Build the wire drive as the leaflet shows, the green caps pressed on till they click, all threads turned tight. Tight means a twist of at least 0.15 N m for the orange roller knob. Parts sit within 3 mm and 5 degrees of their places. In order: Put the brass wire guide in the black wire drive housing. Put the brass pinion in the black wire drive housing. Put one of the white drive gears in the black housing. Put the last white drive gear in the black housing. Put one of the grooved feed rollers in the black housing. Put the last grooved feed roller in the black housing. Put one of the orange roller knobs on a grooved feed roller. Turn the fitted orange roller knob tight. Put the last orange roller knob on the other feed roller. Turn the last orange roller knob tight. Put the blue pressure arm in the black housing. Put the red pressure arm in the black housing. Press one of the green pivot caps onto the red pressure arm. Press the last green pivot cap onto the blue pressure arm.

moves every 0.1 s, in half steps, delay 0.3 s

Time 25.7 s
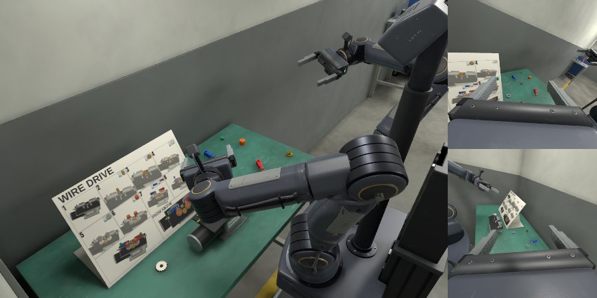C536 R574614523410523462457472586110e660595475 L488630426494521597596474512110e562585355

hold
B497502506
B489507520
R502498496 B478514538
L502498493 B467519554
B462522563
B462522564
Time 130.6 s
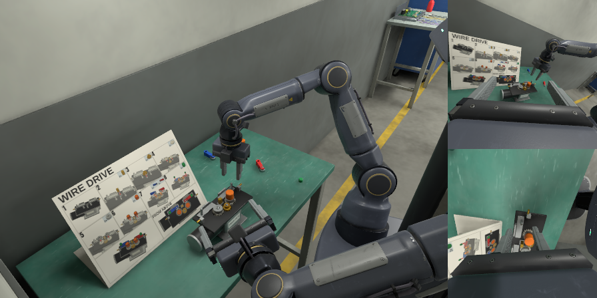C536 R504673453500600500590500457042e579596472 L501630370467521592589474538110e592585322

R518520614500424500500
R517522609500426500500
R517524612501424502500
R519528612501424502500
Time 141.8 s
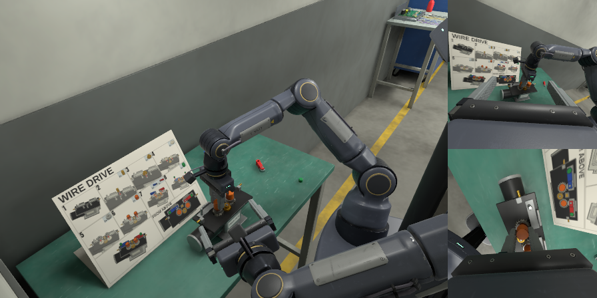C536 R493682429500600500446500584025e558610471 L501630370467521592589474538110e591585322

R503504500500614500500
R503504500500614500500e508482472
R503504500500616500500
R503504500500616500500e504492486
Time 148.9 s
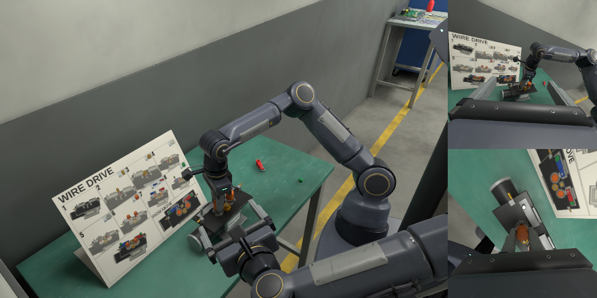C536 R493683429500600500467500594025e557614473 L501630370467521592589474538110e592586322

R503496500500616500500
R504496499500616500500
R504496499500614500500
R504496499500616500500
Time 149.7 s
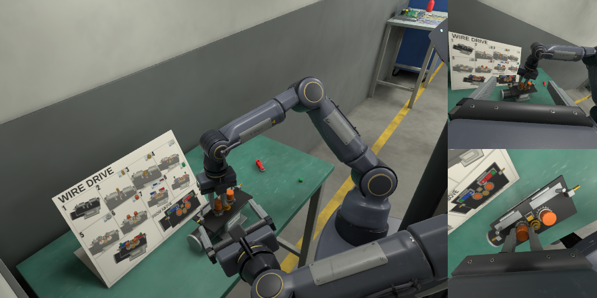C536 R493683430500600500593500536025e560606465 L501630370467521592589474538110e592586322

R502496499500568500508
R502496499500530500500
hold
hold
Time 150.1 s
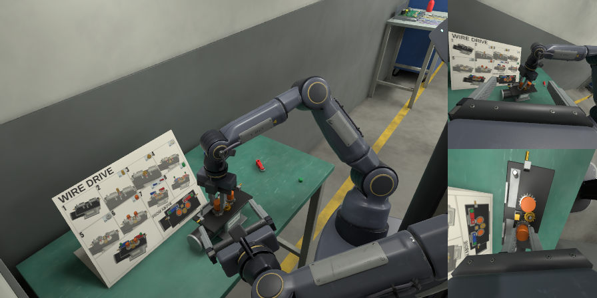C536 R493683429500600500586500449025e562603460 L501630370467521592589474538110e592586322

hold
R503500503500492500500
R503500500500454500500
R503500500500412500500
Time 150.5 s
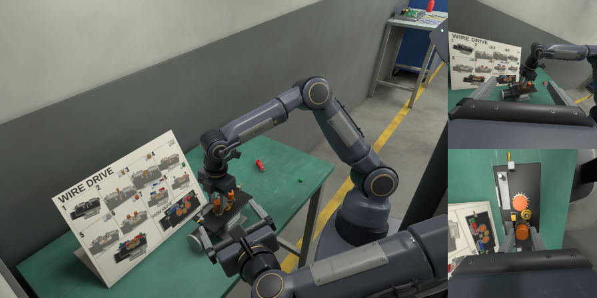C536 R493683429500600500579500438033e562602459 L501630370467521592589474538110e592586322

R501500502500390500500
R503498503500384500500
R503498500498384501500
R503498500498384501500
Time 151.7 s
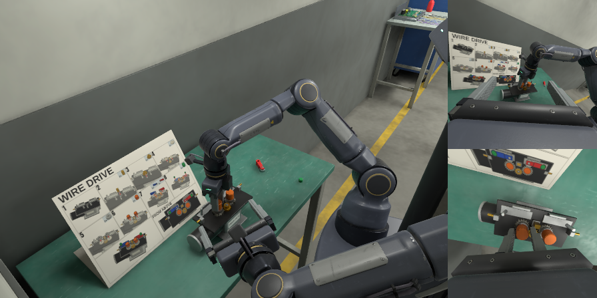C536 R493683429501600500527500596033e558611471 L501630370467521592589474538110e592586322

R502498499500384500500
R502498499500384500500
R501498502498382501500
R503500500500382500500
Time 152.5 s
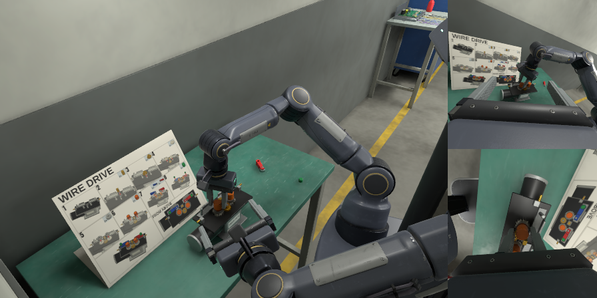C536 R493683429500600500402500520033e554620478 L501630370467521592589474538110e592586322

R503500500500384500500
R503500500500384500500
R503498500500384500500
R502498499500390500500
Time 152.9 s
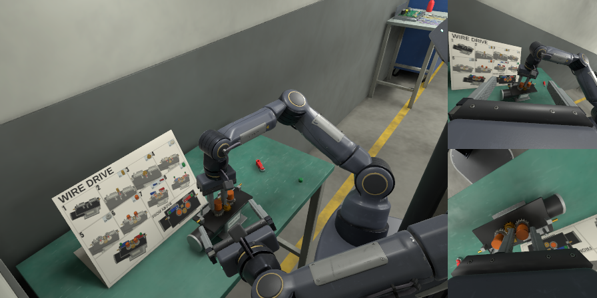C536 R493683429500600500419500442033e552625480 L501630370467521592589474538110e592586322

R501498502500428500500
R501500502500474500500
hold
R503498500500500500467
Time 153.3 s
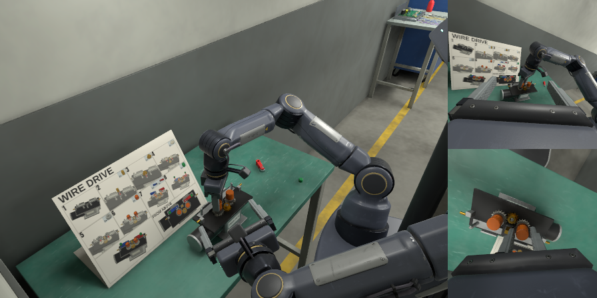C536 R493683429500600500486500401033e551629481 L501630370467521592589474538110e592586322

hold
hold
hold
hold
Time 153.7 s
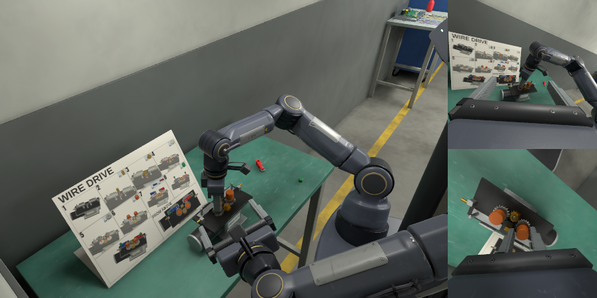C536 R493683429500600500498500400033e551630482 L501630370467521592589474538110e592586322

hold
R503498500500546500500
R503498500500592500500
R503498500500612500500
R503498500500616500500e506484495
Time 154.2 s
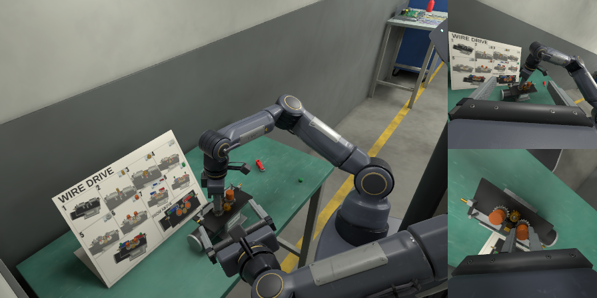C536 R493683429500600500498500400025e551630482 L501630370467521592589474538110e592586322

R503498500500616500500
R503498500500618500500
R503498500501614502500
R503498500500616500500
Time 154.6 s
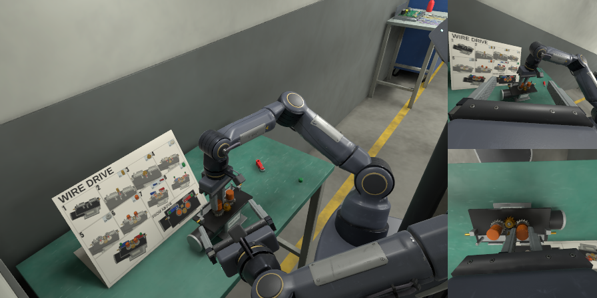C536 R493683429500600500433500426024e552626480 L501630370467521592589474538110e592586322

R503498500500616500500
R503498500500618500500
R503498500500616500500
R503498500500616500500
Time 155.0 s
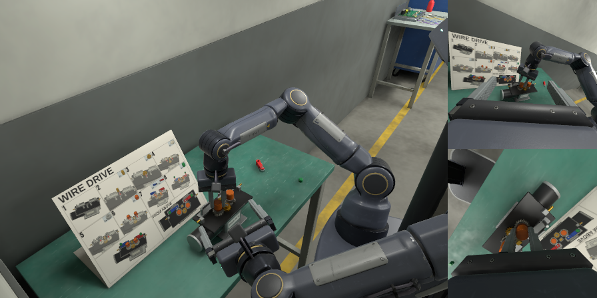C536 R493683429500600500400500499024e554621478 L501630370467521592589474538110e592585322

R503498500500616500500
R503498500502616499500
R503498500500616500500
R503498500500616500500
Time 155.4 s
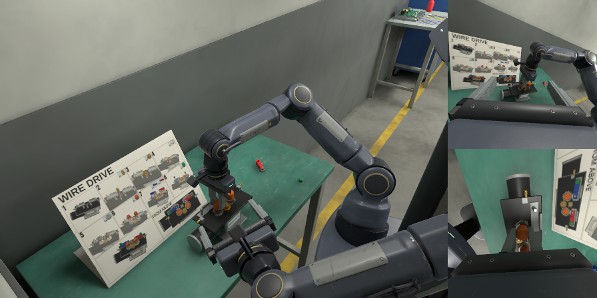C536 R493683429500600500431500573024e556616476 L501630370467521592589474538110e592585322

R503498500500618500500
R503498500500616500500
R503498500500616500500
R503498500500618500500
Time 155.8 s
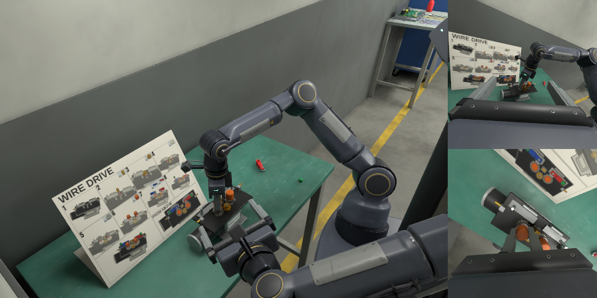C536 R493683429500600500496500600024e558612472 L501630370467521592589474538110e592585322

R503498500500616500500
R503498500500614500500
R503498500500618500500
R503498500500618500500
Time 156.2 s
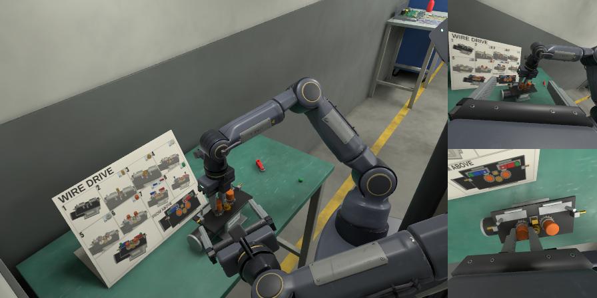C536 R493683429500600500578500562024e559608467 L501630370467521592589474538110e592585322

R503498500500616500500
R503498500500606500510
R503498500500572500509
hold
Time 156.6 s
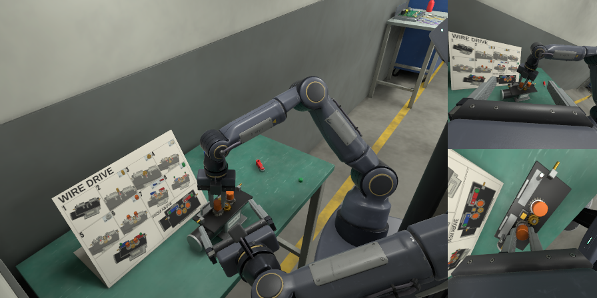C536 R493683429500600500600500495024e561604463 L501630370467521592589474538110e592585322

hold
R503498500500500500500
hold
R501498502500492500500
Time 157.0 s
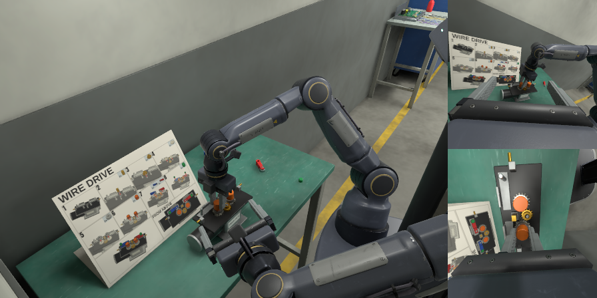C536 R493683429500600500579500438033e562602459 L501630370467521592589474538110e592585322

R501498502500454500500
R501498502500412500500
R503500500500390500500
R503500500500384500500
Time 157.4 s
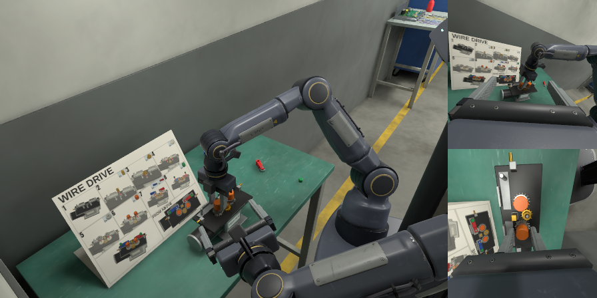C536 R493683429500600500580500440033e562602459 L501630370467521592589474538110e592585322

R503498500500382500500
R503498500498382501500
R503498500500384500500
R503500500500382500500
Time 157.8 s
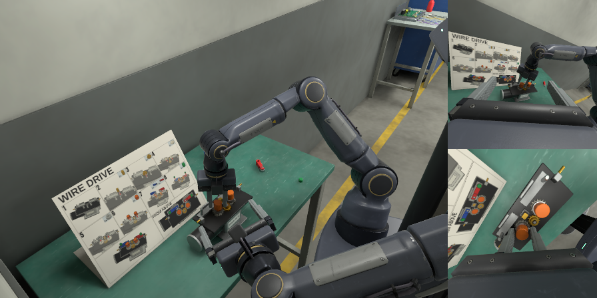C536 R493683429500600500599500515033e560605464 L501630370467521592589474538110e592585322

R500498500500382500500
R501500502500384500500
R503500500500386500500
R503498500500384500500
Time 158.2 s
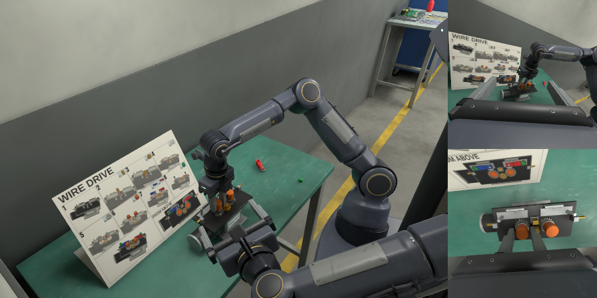C536 R493683429500600500555500583033e559609469 L501630370467521592589474538110e592585322

R503498500500384500500
R501498502500384500500
R503500500500384500500
R503500500500384500500
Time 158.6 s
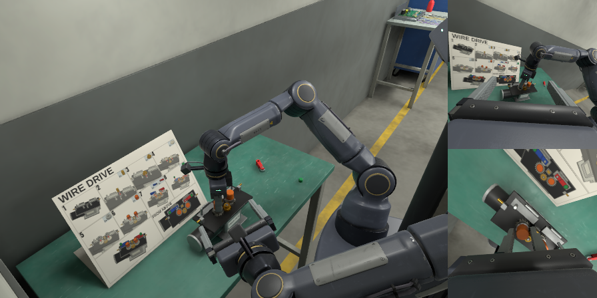C536 R493683429500600500477500597033e557613473 L501630370467521592589474538110e592585322

R503498500500386500500
R503498500500384500500
R502500499499384498500
R502500499500384500500
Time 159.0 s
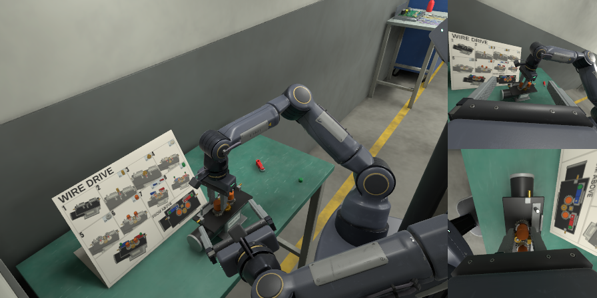C536 R493683429500600500413500549033e555618476 L501630370467521592589474538110e592585322

R501498502500384500500
R503498500500386500500
R503500500500384500500
R501500502500384500500
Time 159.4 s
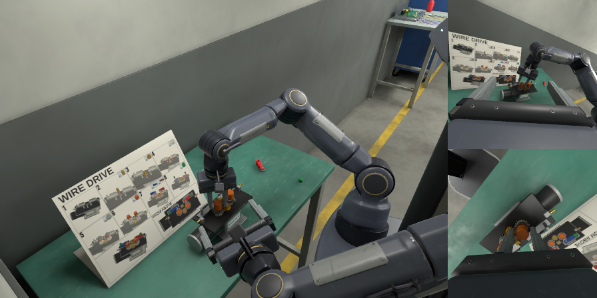C536 R493683429500600500402500479033e553623479 L501630370467521592589474538110e592585322

R503498500500384500500
R503498500500392500500
R503498500500430500500
R503500500500470500500
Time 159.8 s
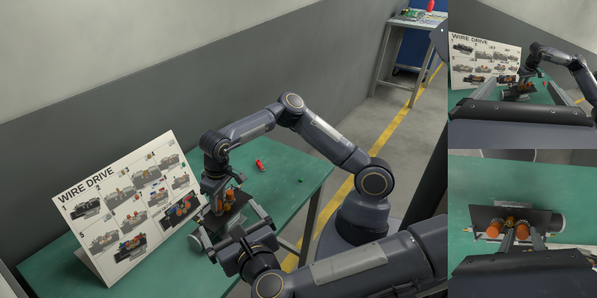C536 R493683429500600500457500409033e552627481 L501630370467521592589474538110e592585322

hold
R500498500500500500467
hold
R503498500
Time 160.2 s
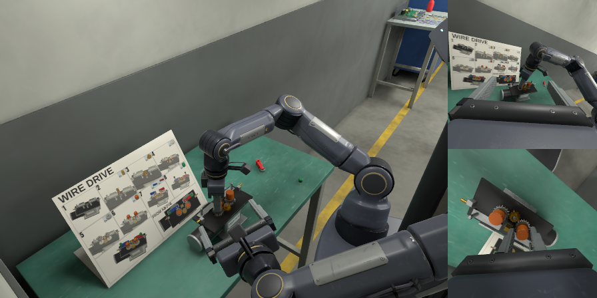C536 R493683429500600500498500400033e551630482 L501630370467521592589474538110e592585322

hold
hold
hold
hold
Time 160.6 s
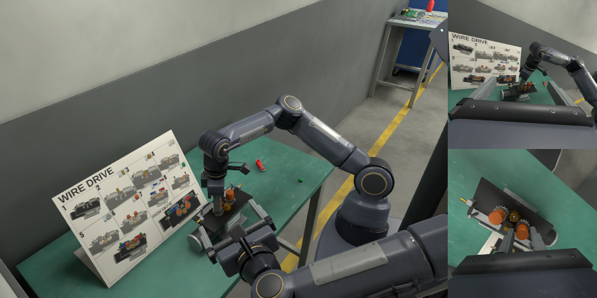C536 R493683429500600500498500400033e550630482 L501630370467521592589474538110e592585322

hold
R503498500500546500500
R503498500500592500500e503488495
R503498500500614500500
R501498502500614500500
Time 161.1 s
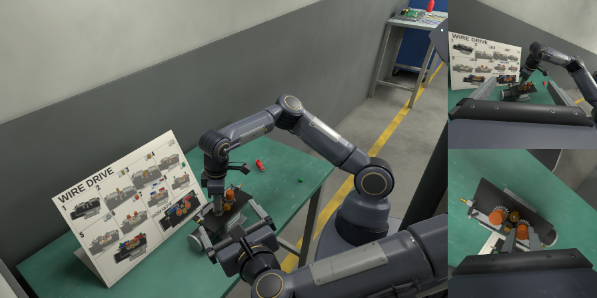C536 R493683429500600500498500400025e551630482 L501630370467521592589474538110e592585322

R501498502500616500500
R501498502500616500500
R501498502500616500500
R503498500500614500500
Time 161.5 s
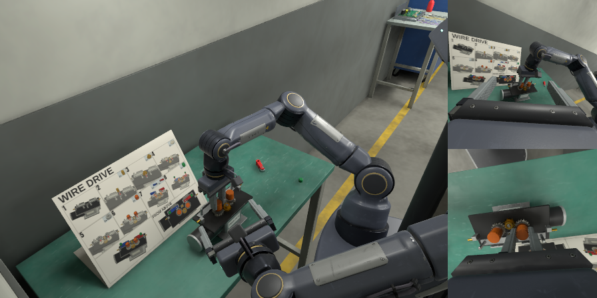C536 R493683429500600500426500433025e552626481 L501630370467521592589474538110e592586322

R503498500500616500500
R503498500500618500500
R503498500500616500500
R503498500500616500500
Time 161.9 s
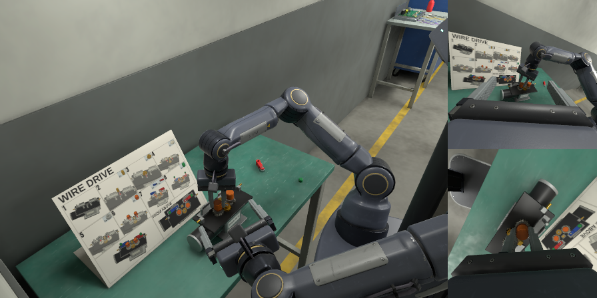C536 R493683429500600500400500509025e554621478 L501630370467521592589474538110e592586322

R503498500500618500500
R503498500500616500500
R503498500500614500500
R503498500500614500500
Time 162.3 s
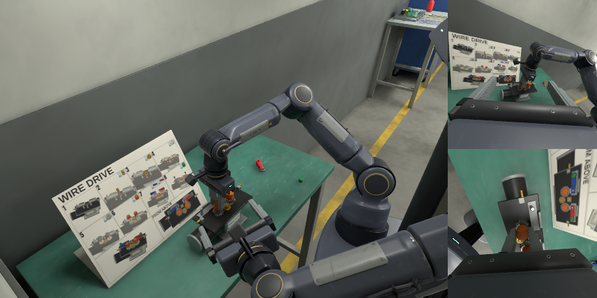C536 R493683429500600500440500580025e556616475 L501630370467521592589474538110e592586322

R503498500500614500500
R503498500500614500500
R503498500500616500500
R503498500500618500500
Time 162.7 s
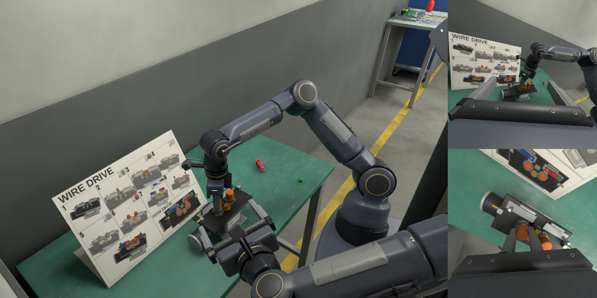C536 R493683429500600500517500599025e558612472 L501630370467521592589474538110e592586322

R503498500500618500500
R503498500500616500500
R503498500500614500500
R503498500500616500500
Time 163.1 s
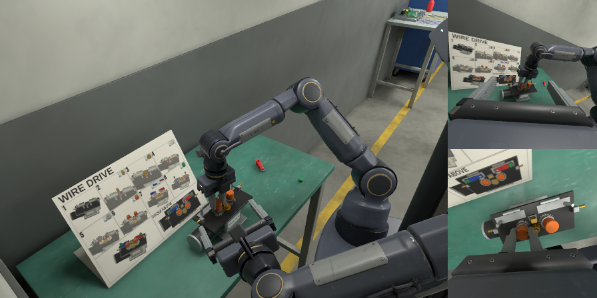C536 R493683429500600500584500554025e559608467 L501630370467521592589474538110e592586322

R503498500500616500500
R502498499500610500510
R502496499500572500508
hold
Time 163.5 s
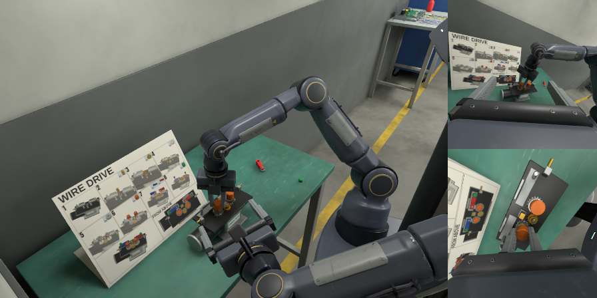C536 R493683429500600500597500476025e561604462 L501630370467521592589474538110e592586322

hold
R503500503500492500500
R504500502498454501500
R503500500498412501500
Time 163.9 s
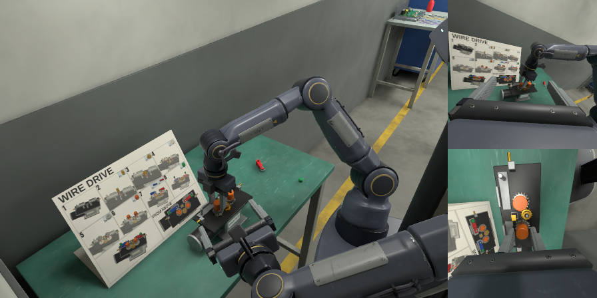C536 R493683429500600500579500438033e562602459 L501630370467521592589474538110e592586322

R501498502500388500500
R501500502500384500500
R503498500500382500500
R503498500500386500500
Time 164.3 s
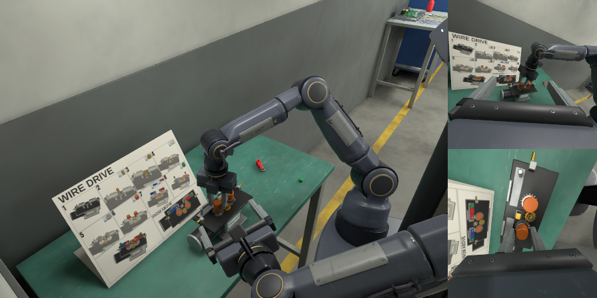C536 R493683429500600500597500474033e561603461 L501630370467521592589474538110e592586322

R503498500500384500500
R501500502500384500500
R503500500498384501500
R502500499498384501500
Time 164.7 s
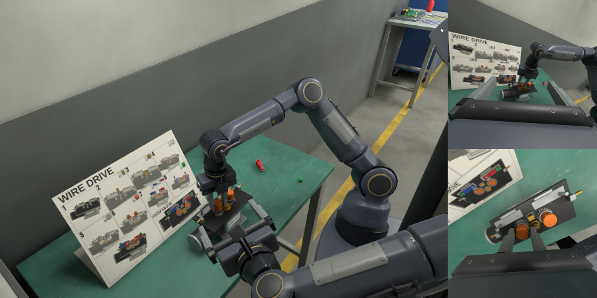C536 R493683429501600500584499554033e560607466 L501630370467521592589474538110e592586322

R503498500500384500500
R503498500501384502500
R503498500500382500500
R503500500500384500500
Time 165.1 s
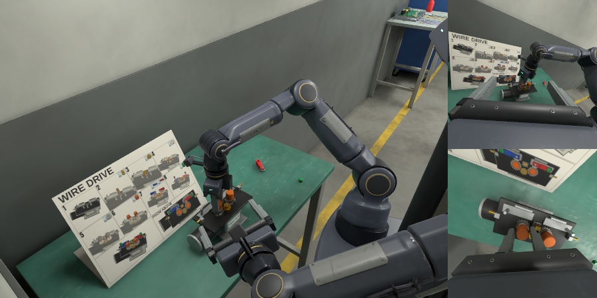C536 R493683429500600500518500598033e558611471 L501630370467521592589474538110e592586322

R501498502500386500500
R501500502500386500500
R503498500500384500500
R503498500500386500500
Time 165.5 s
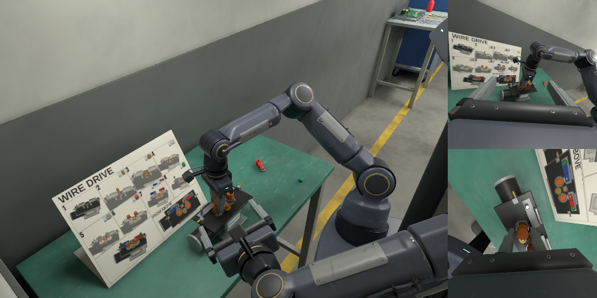C536 R493683429500600500440500580033e556615475 L501630370467521592589474538110e592586322

R503498500500382500500
R502500499500382500500
R503500500499384498500
R503498500500386500500
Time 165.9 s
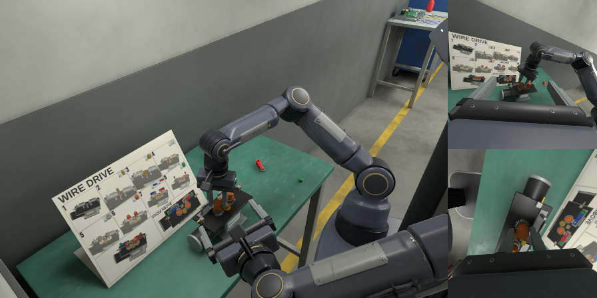C536 R493683429500600500401500510033e554620478 L501630370467521592589474538110e592586322

R501498502500384500500
R501500502500386500500
R503500500500382500500
R502498499500392500500
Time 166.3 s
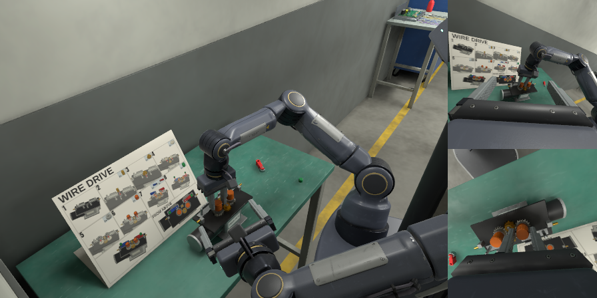C536 R493683429500600500425500434033e552625480 L501630370467521592589474538110e592586322

R503498500500428500500e491520505
R503500500500472500500
hold
R502498499500500500467
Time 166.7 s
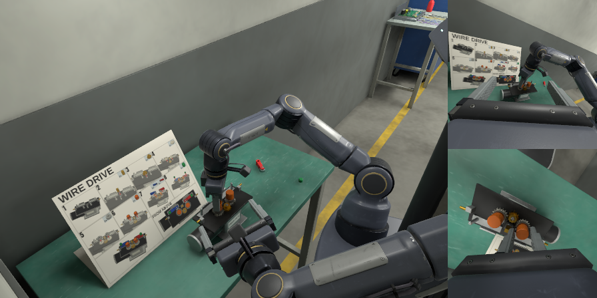C536 R493683429500600500492500400033e551629482 L501630370467521592589474538110e592586322

hold
hold
hold
hold
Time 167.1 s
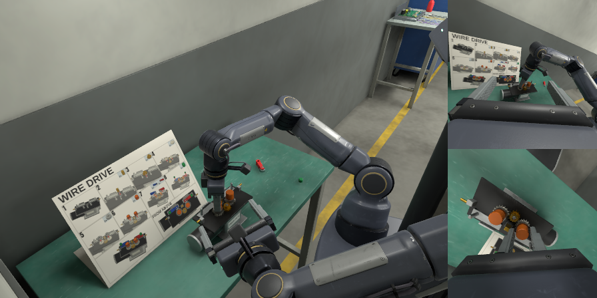C536 R493683429500600500498500400033e550631482 L501630370467521592589474538110e592585322

R503498500
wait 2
R503498500500546500500
R503498500500592500500
R503498500500614500500
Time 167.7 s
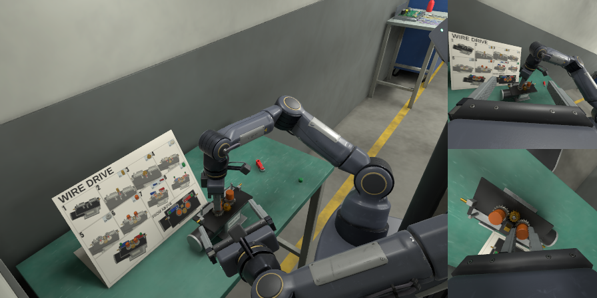C536 R493683429500600500498500400025e550631482 L501630370467521592589474538110e592585322

R503498500500614500500
R503498500500614500500
R503498500500618500500
R503498500500616500500
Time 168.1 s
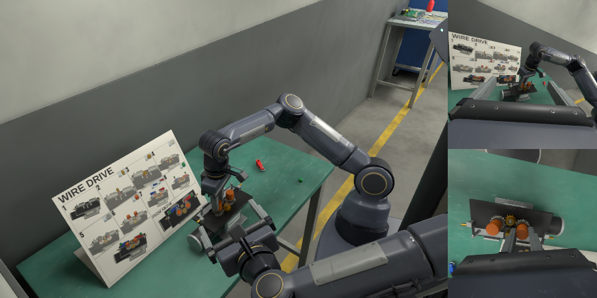C536 R493683429500600500449500414025e551627481 L501630370467521592589474538110e592585322

R503498500500618500500
R503498500500614500500
R503498500500614500500
R503498500500614500500
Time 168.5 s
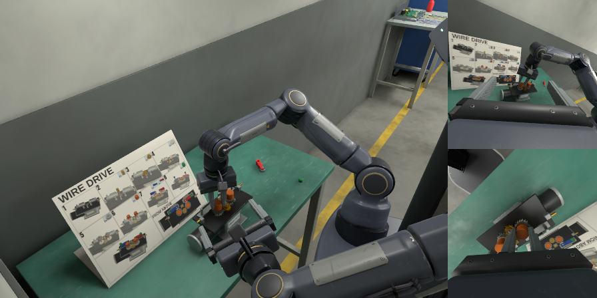C536 R493683429500600500402500479025e553622479 L501630370467521592589474538110e592585322

R503498500500618500500
R503498500500618500500
R503498500500614500500e504484486
R503498500500616500500
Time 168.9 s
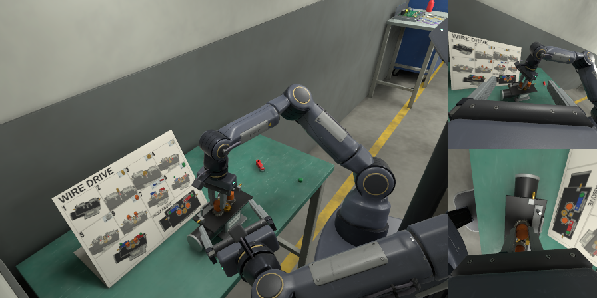C536 R493683429500600500412500548025e555618476 L501630370467521592589474538110e592585322

R503498500500618500500
R503498500500616500500
R503498500500616500500
R503498500500616500500
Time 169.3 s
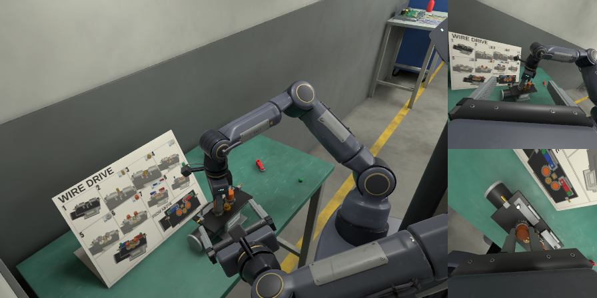C536 R493683429500600500476500597025e557613473 L501630370467521592589474538110e592585322

R503498500500618500500
R503498500500616500500
R501498502500618500500
R501496502500618500500
